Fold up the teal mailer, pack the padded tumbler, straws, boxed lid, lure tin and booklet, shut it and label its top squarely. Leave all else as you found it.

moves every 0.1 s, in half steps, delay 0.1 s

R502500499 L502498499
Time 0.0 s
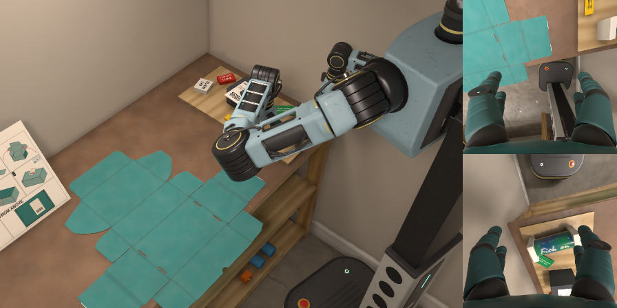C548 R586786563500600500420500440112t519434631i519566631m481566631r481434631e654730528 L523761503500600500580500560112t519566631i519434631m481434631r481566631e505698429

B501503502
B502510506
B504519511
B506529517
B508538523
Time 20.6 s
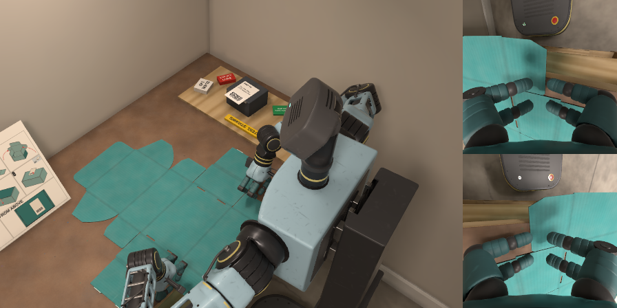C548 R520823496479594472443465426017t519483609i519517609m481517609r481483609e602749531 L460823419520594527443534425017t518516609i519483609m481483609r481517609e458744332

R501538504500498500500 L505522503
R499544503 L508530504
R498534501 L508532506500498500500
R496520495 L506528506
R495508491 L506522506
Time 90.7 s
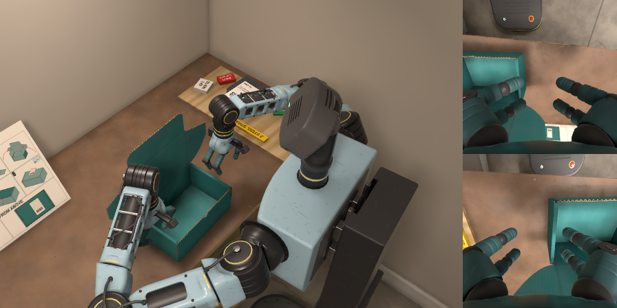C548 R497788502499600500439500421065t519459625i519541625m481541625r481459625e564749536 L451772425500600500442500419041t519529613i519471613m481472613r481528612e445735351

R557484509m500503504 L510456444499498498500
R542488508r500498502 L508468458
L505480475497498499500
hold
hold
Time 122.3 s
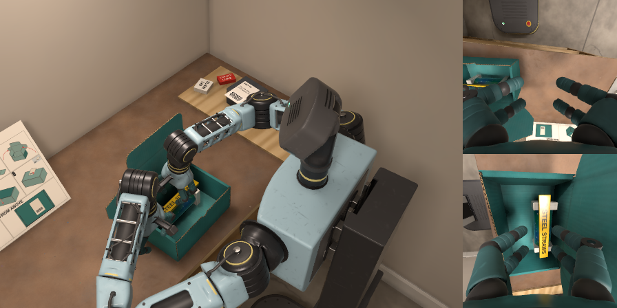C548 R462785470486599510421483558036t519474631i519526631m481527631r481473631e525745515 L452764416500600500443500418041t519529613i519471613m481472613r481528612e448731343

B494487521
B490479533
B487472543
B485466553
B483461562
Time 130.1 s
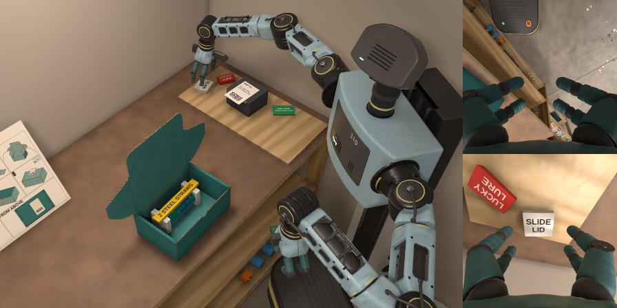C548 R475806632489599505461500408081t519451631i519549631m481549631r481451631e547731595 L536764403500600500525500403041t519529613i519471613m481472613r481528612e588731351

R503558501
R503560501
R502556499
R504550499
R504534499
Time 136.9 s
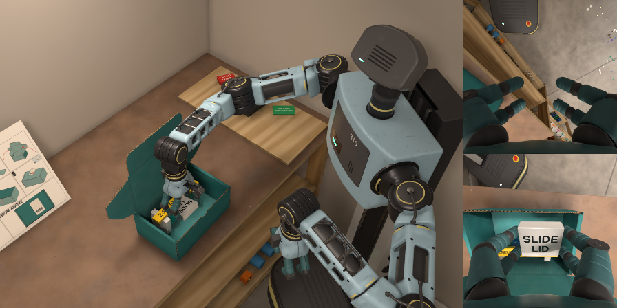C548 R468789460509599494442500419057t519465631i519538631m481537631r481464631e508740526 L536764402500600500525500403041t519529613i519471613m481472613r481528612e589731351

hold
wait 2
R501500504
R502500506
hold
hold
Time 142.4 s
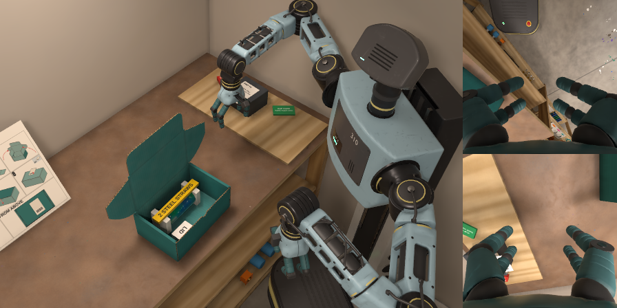C548 R501784553501600501417501444080t519451632i519548631m481548631r481452631e560719599 L536764402500600500525500403041t519529613i519471613m481472613r481528612e588731351

R452502652506514505500
R454502651508514504500
R456502651508516504500t500496500i500504500m500504500r500496500
R464502652508516504500
R474502655506516505500t500498500i500502500m500502500r500498500
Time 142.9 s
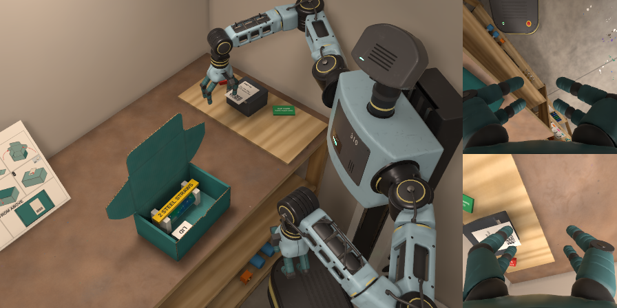C548 R490785585500600504412502453084t519450632i519550631m481550631r481450631e564718600 L536764402500600500525500403041t519529613i519471613m481472613r481528612e588731351

R491500656506514505500
R506500658508514504500t500500499i500501500m500501500r500499500
R520500655508516506500
R532500654508516504500
R542502650508516504500
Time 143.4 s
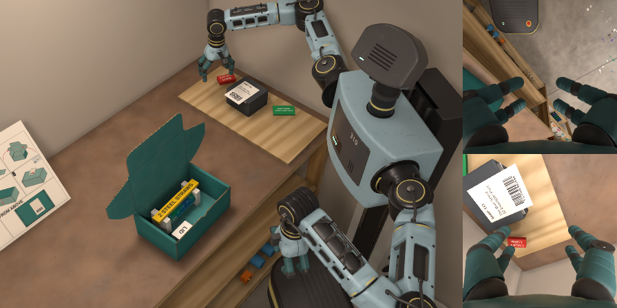C548 R489786612498600507408501461087t519448631i519551631m481551631r481449631e565717600 L536764402500600500525500403041t519529613i519471613m481472613r481528612e588731351

R548508644508514504500
R545534628508512504500
R539566603505510503500
R526600567
R513616536
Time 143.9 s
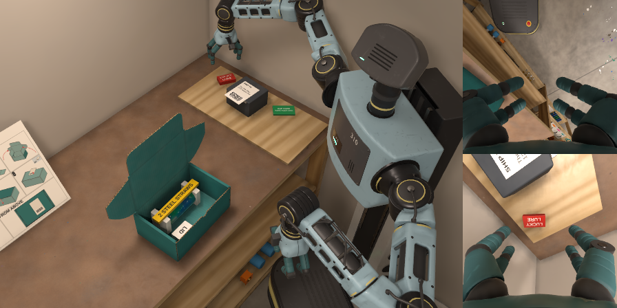C548 R496790639497599510405500469087t519448631i519552631m481552631r481448631e565718600 L536764403500600500525500403041t519529613i519471613m481472613r481528612e588731351

R507594515
hold
hold
R503506497
hold
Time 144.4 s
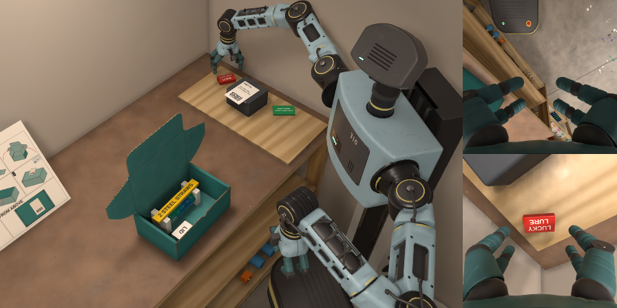C548 R498805644497599511404500471087t519448631i519552631m481552631r481448631e560722599 L536764403500600500525500403041t519529613i519471613m481472613r481528612e588731351

hold
hold
hold
R503498497
R503498495
hold
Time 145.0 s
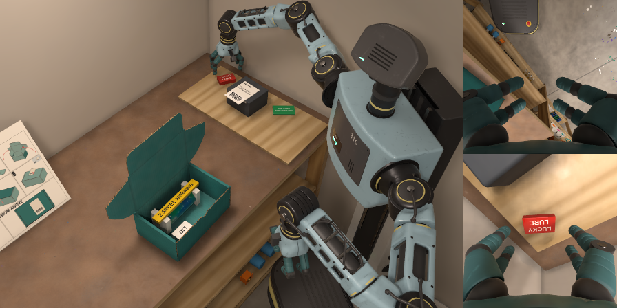C548 R498806644497599511404500471087t519448631i519552631m481552631r481448631e560723599 L536764403500600500525500403041t519529613i519471613m481472613r481528612e588731351

hold
hold
hold
R503520501500494500500
R504542505500490500500
R504558505500490500500
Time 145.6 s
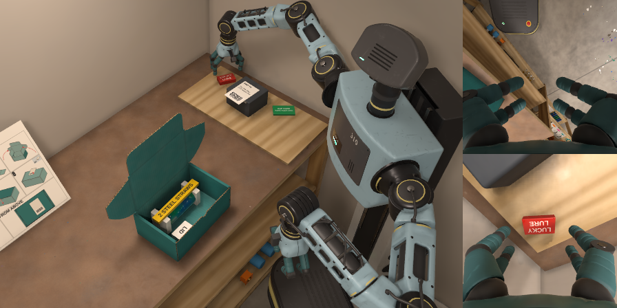C548 R498807644496599511405500470087t519448631i519552631m481552631r481448631e560723599 L536764402500600500525500403041t519529613i519471613m481472613r481528612e588731351

R503560503
R503556501503496501500
R502550499
R502534499
hold
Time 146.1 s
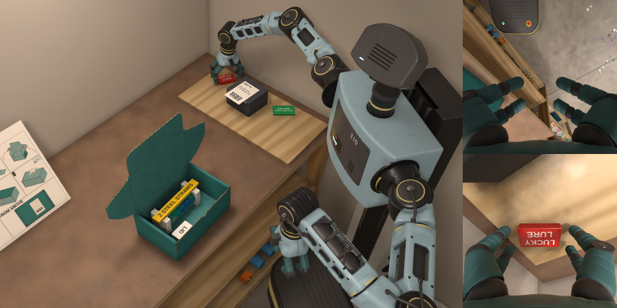C548 R498819644496599511406500466087t519448631i519552631m481552631r481448631e555727598 L536764403500600500525500403041t519529613i519471613m481472613r481528612e588731351

R502506499500500500500
Rt500507501i500494500m500495500r500505500
Rt500513501i500488500m500489500r500511500
Rt500513500m500489500r500511500
Rt500511500i500489500m500489500r500511500
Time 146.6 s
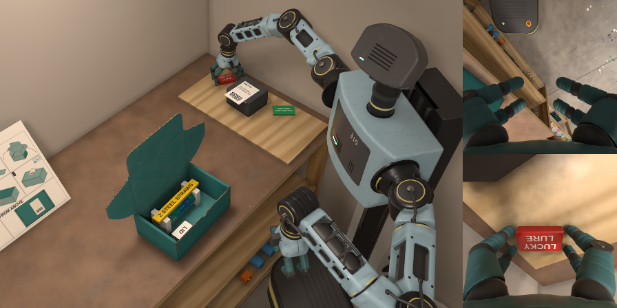C548 R498820645496599511406500466072t519457632i519545631m481546631r481454631e554729597 L536764402500600500525500403041t519529613i519471613m481472613r481528612e588731351

Rt500499500i500499500m500496500r500500499
Rt500506500i500489500m500491500r500508500
Rt500513498i500478497m500480498r500519498
R504498499t500520497i500471495m500473496r500528496
hold
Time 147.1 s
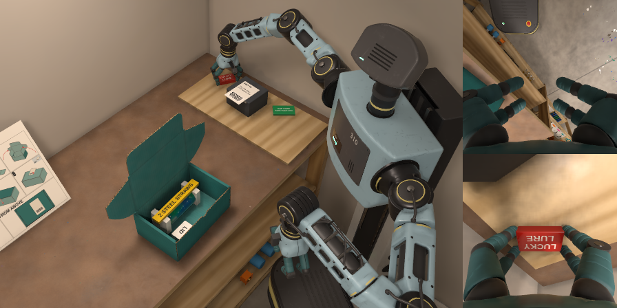C548 R498820644496599511406500466064t519460631i519541631m481541631r481460631e554729597 L536764403500600500525500403041t519529613i519471613m481472613r481528612e588731351

Rt500518497
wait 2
R502472499
R502444499
R501408497
R503382497
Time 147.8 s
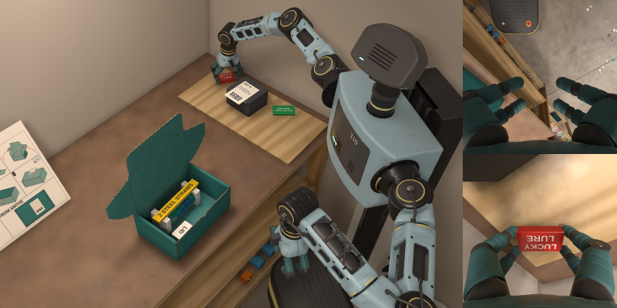C548 R498818645496599511406500466064t519461631i519541631m481541632r481460631e555727598 L536764403500600500525500403041t519529613i519471613m481472613r481528612e588731351

R501364497e549460510
R502360493
R497374465497496499500
R493398431497494499500
R485432394495490497500
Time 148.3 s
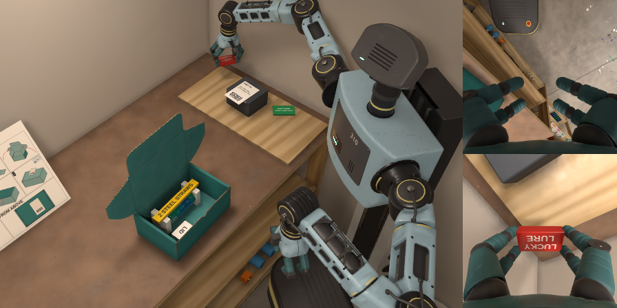C548 R498794643496599512406500465064t519461631i519541631m481541632r481460631e564719600 L536764402500600500525500403041t519529613i519471613m481472613r481528612e588731351

R481462368495488497500
R478484352494486495500
R478494345494486495500
R477498342494484495500
R479500341492484496500
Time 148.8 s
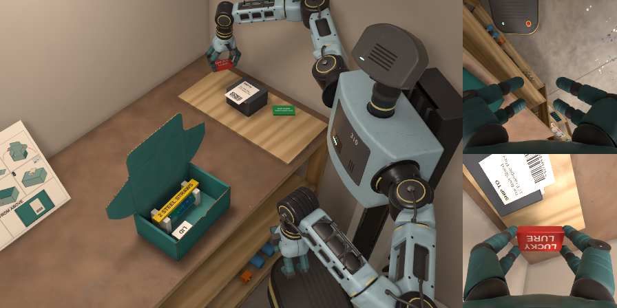C548 R494785620497600509409501458064t519461631i519541631m481541632r481460631e569715600 L536764402500600500525500403041t519529613i519471613m481472613r481528612e588731351

R481500340492484496500
R485500339492486496500
R493498341492486496500
R502498340492484496500
R517496341492484496500
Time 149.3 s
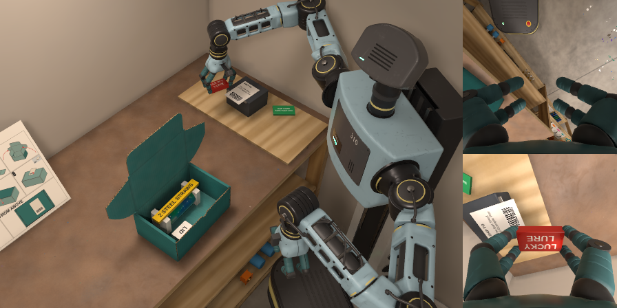C548 R490785590499600506414502450064t519461631i519541631m481541632r481460631e565717600 L536764402500600500525500403041t519529613i519471613m481472613r481528612e588731351

R527496342494484495500
R543496344494484495500
R553494349494484495500
R560494351492484496500
R562494352492484496500
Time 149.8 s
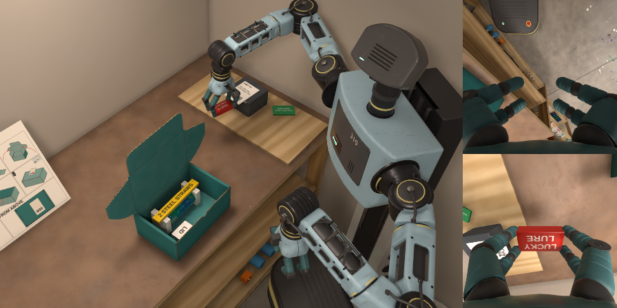C548 R495785560500600503419502441064t519461631i519541631m481541632r481460631e559720599 L536764402500600500525500403041t519529613i519471613m481472613r481528612e588731351

R555496350492484496500
R542496348492484496500
R518498345492484496500e389566449
R496500344492484496500
R470500348492484496500
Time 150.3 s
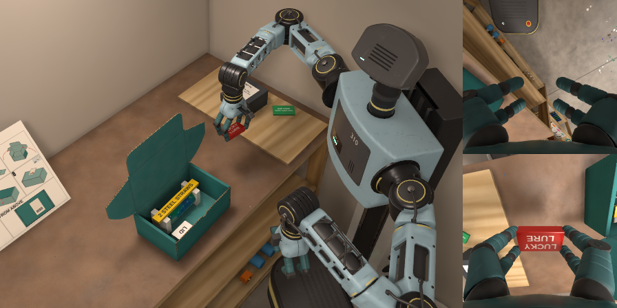C548 R504784531503600500426502433064t519461631i519541631m481541632r481460631e546729595 L536764402500600500525500403041t519529613i519471613m481472613r481528612e588731351

R453502353494484495500
R440502357494484495500
R430502361495484497500
R425502362493486498500
R422506365493486498500
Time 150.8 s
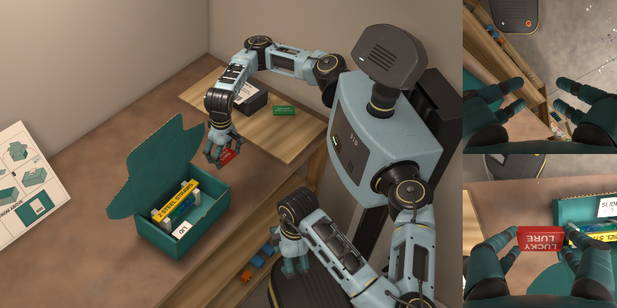C548 R494785500507600497434502425064t519461631i519541631m481541632r481460631e519742569 L536764402500600500525500403041t519529613i519471613m481472613r481528612e588731351

R426518374494486500500e441510374
R436530390494488500500
R455528426
R477518459
hold
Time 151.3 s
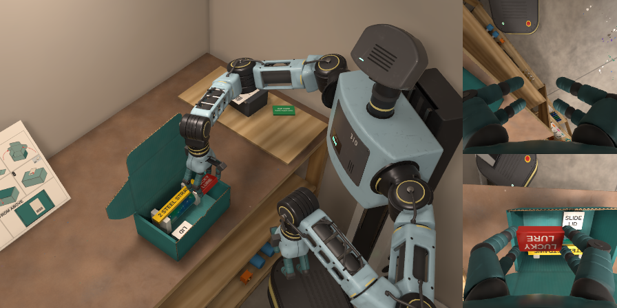C548 R482788480510599495440501420064t519461631i519541631m481541632r481460631e511743551 L536764402500600500525500403041t519529613i519471613m481472613r481528612e588731351

R499502498499498503500
hold
R501500502
hold
R501504502
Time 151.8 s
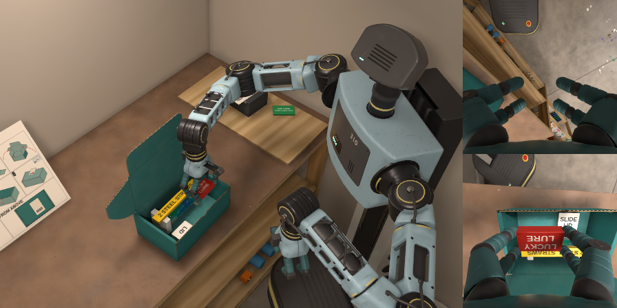C548 R481789478509599494441500419064t519461631i519541631m481541632r481460631e511743549 L536764402500600500525500403041t519529613i519471613m481472613r481528612e589731351

R501534502
R501568502500502500500
R501602502
R503618501
R503626501
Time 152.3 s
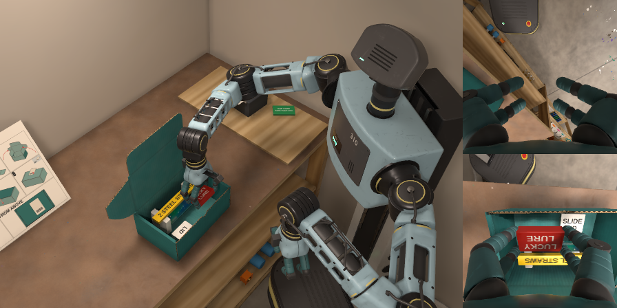C548 R480799478509599494440501420064t519461631i519541631m481541632r481460631e512747548 L536764402500600500525500403041t519529613i519471613m481472613r481528612e589731351

R503624501
R503604501
R503578503499500503500
R503546503
R503524501t500513499i500479497m500480497r500519497
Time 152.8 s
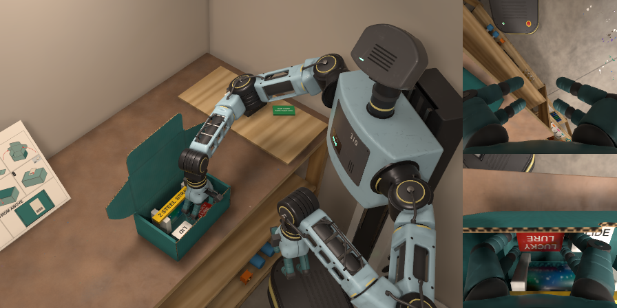C548 R480820478509599494440501420064t519461631i519541631m481541632r481460631e515755546 L536764402500600500525500403041t519529613i519471613m481472613r481528612e589731351

Rt500504500i500493500m500493500r500507500
Rt500499500i500501500m500501500r500499500
Rt500497500i500503500m500503500r500497500
Rt500495500i500505500m500505500r500495500
Rt500492500i500507500m500507500r500493500
